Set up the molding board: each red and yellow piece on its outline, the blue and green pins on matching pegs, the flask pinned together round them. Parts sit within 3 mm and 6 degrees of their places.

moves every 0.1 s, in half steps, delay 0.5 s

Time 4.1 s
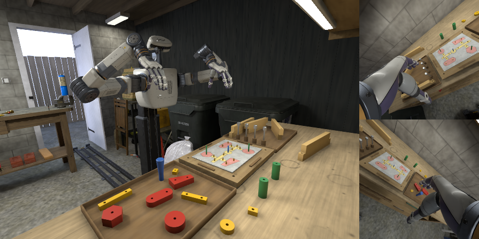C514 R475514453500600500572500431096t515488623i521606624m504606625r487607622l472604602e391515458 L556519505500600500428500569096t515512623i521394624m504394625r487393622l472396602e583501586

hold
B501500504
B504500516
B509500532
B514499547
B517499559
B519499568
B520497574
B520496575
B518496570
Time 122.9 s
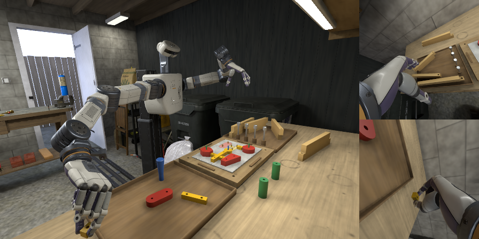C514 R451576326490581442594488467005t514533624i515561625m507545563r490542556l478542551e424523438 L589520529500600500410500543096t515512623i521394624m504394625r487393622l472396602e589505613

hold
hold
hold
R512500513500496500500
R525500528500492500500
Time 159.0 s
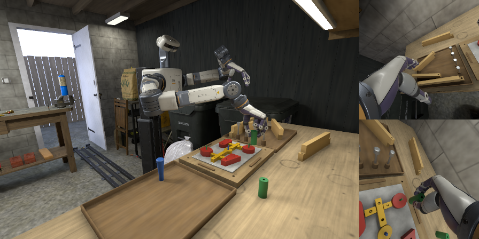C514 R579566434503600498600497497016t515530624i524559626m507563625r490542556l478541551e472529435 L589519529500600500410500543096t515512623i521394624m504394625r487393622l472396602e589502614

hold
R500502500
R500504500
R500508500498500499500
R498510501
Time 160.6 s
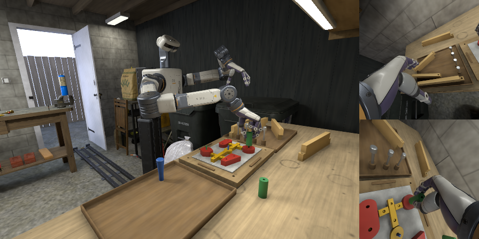C514 R578571440504600497600496501016t515530624i524559626m507563625r490542556l478541551e470531435 L589519529500600500410500543096t515512623i521394624m504394625r487393622l472396602e589502614

hold
hold
hold
R500502500t501509498i499495498m499495498
R500500500t500499500i500499500m500499500
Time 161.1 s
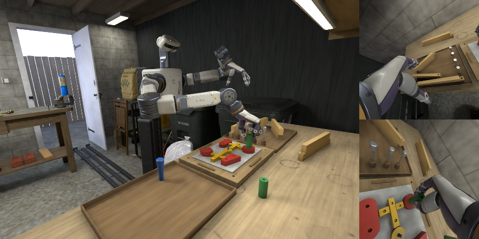C514 R578573440504600497600496501016t516530624i524559626m507563625r490543556l478541551e470532435 L589519529500600500410500543096t515512623i521394624m504394625r487393622l472396602e589502614

Rt500498500i500502500m500502500
R500496500t500497500i500504500m501505500
R500488500t500491500i501515500m500511500r500499502l500499501
R500474500t500485500i499520500m500515500r500498504l501498505 L500500500
R500452500t500489500i499515500m500511500r500499503l500499504
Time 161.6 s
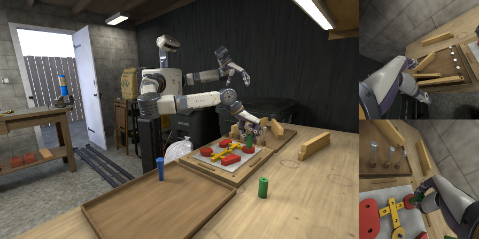C514 R578573440504600497600496501017t516529624i524559626m506563625r490543556l478541551e470532435 L589519529500600500410500543096t515512623i521394624m504394625r487393622l472396602e589502614

R498432494500502500500i499506499m500505500r500499506l500499503
R494438466501510502500l500500503e498470494
R487462435501522502500r500499505
R482490409502530501500r500500502l500501503
R482510401502532501500r500500502l501500502
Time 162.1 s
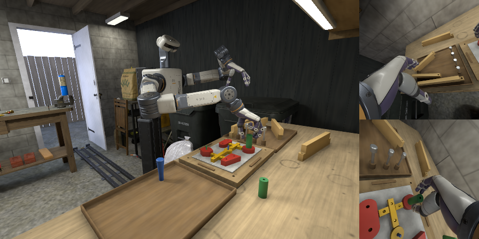C514 R578570440504600497600496501045t515517625i524577626m507577625r490541559l478540554e470532435 L589519529500600500410500543096t515512623i521394624m504394625r487393622l472396602e589502614

R482520397501532502500r500500501
R482522397501534502500
R480522397500534500500l500499501
R480520397500534500500
R480520397500534500500e511496501
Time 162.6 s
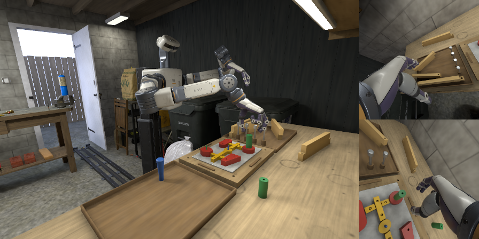C514 R575560424502600498598498482051t515514624i524579625m507580625r490540566l478540559e469526434 L589519529500600500410500543096t515512623i521394624m504394625r487393622l472396602e589502614

R480520397500534500500
R481520399501534502500
R482522401501532502500
R485528413500528500500
R488536431498524501500
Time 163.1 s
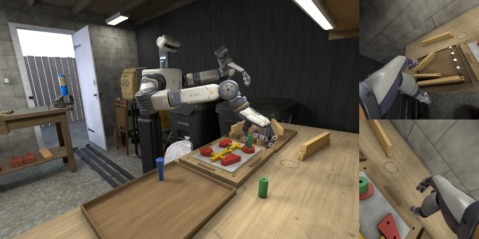C514 R570565400501600499590499457051t515514624i524579625m507580625r490540566l479539560e469527434 L589519529500600500410500543096t515512623i521394624m504394625r487393622l472396602e589502614

R495536460498514501500
R500528485
R499516498
hold
R500502500
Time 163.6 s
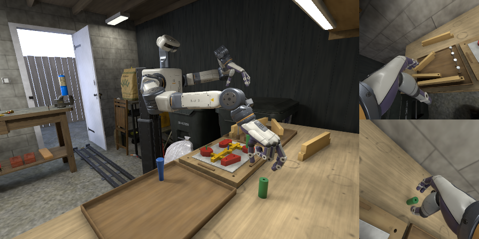C514 R565572376500600501575500434051t515514624i524579625m507580625r490540566l479539560e476527435 L589519529500600500410500543096t515512623i521394624m504394625r487393622l472396602e589502614

hold
hold
hold
R501508502t500505500i500495500m500495500
R501518504
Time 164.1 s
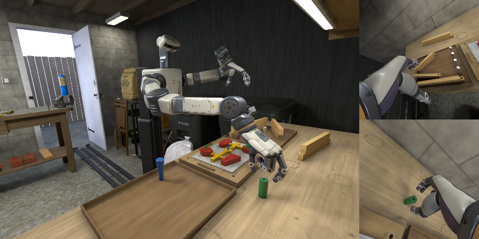C514 R565576372500600500572500431051t515514624i524579625m507580625r490540566l479539560e480529437 L589519529500600500410500543096t515512623i521394624m504394625r487393622l472396602e589502614

R501532504t499505500i500495500m500495500
R501540502t499504500i500496500m500495500
R500538500t500504500i500496500m500495500
R500528500t500504500i500496500m500495500
R500514500t500504500i500496500m500495500
R500506500t500505500i500496500m500495500
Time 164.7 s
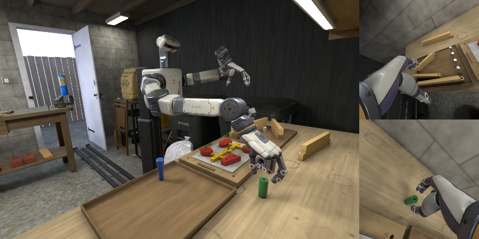C514 R565578373500600500572500431044t516517624i524576625m507576625r490540566l479539560e480530437 L589519529500600500410500543096t515512623i521394624m504394625r487393622l472396602e589502614

Rt500505500i500496500m500495500
Rt500505500i500496500m500495500
Rt500505500i500496500m500494500
Rt500500499i500496501m500499500
Ri500495500
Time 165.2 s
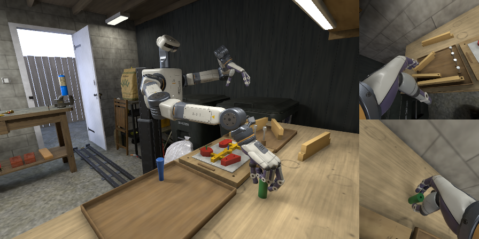C514 R565586373500600500572500431031t515523625i524569625m507568625r490540566l479539560e481533438 L589519529500600500410500543096t515512623i521394624m504394625r487393622l472396602e589502614

Rt500508498i499498499m500496498r500500499l500501499
Rt501516497i499497498m499492497r500500497l501500497
Rt501513498m499494498l501501497
Rt501512497i499495498m500494498r500500497
Rt501512496i499493498m500493497r500500497l501500498
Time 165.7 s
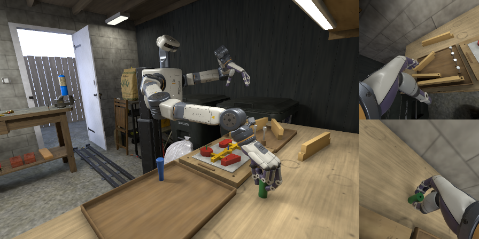C514 R565586373500600500572500431020t515528625i524564626m507562626r490540566l479539560e481533438 L589519529500600500410500543096t515512623i521394624m504394625r487393622l472396602e589502614

Rr500500497l500500498
R500492500t501512497r500500497l500500498
R500480500r500500497l500500498
R497458505500498500500
R492436515500492500500i499494498r500501498l500501498e469472486
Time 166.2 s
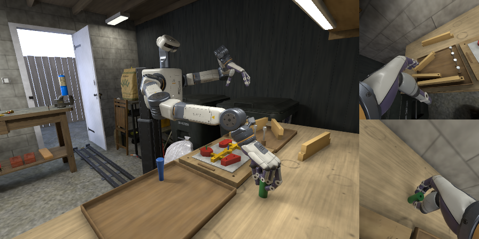C514 R565586373500600500572500431017t515530624i524564625m506561625r490540563l479540557e481533438 L589519529500600500410500543096t515512623i521394624m504394625r487393622l472396602e589502614

R477432536500478500500e440472480
R459452566500460500500t501513496r500501498e407486481
R447474588500446500500t501515495i499493498m500492497r499501499l500501499e392494486
R443482598500440500500t501517495i499492498r499501499e393488492
R443484598500440500500t501518494m499491496r500501499l500501499
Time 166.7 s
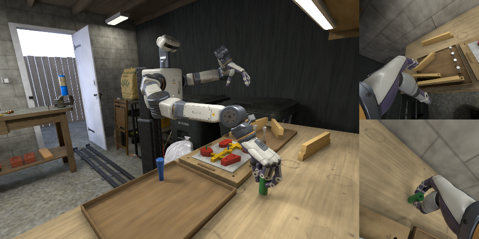C514 R565581374500600500573500432017t515530624i524563625m506561625r490540559l479540553e478530436 L589519529500600500410500543096t515512623i521394624m504394625r487393622l472396602e589502614

R443484598499440498500i499491497r500501499
R443484598501440498500t502517495r500501499
R443482598502440499500
R443482598500440500500
R445482597500440500500
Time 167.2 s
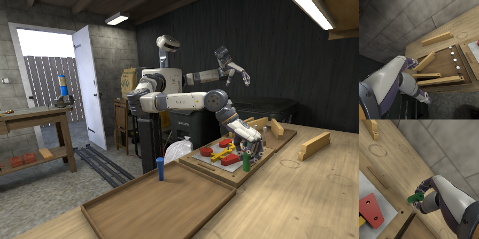C514 R555571390500600498592499460017t515530624i524563625m507561625r490542557l478541551e458527433 L589519529500600500410500543096t515512623i521394624m504394625r487393622l472396602e589502614

R446484593502444499500
R450486587502446499500
R459496568502458499500
R475508543502472499500
R489512518502488499500
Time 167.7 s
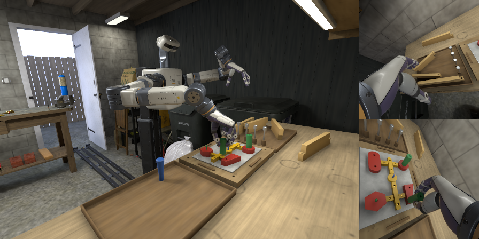C514 R541567415502600497599498511016t515530624i524563625m505560625r490543556l478542551e438521434 L589519529500600500410500543096t515512623i521394624m504394625r487393622l472396602e589502614

R498508507502496499500t500512497i498494498m501495498
hold
hold
hold
R502502499
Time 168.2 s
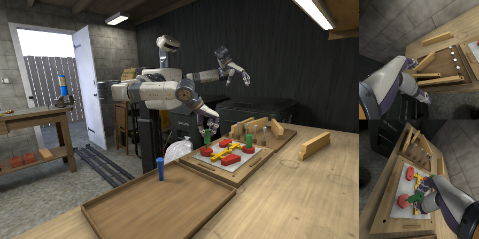C514 R529565434504600498587498549016t515530624i524563625m505560625r490543556l478542551e429517437 L589519529500600500410500543096t515512623i521394624m504394625r487393622l472396602e589502614

R502506499499500502500
R502508499
R500508500
R500510500
R500510500
